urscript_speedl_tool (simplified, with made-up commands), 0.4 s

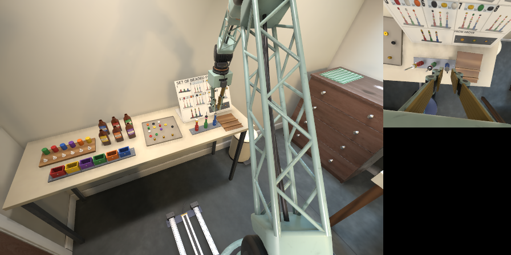R 162 637 916, 0 100 1, 94 0 34, 28. Camera 803, 0 67 74, 100 0 0

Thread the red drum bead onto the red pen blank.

speedl(in_tool([0.036, -0.115, -0.059, 0.00, 0.00, 0.00]), a=5)
rq_move(214)
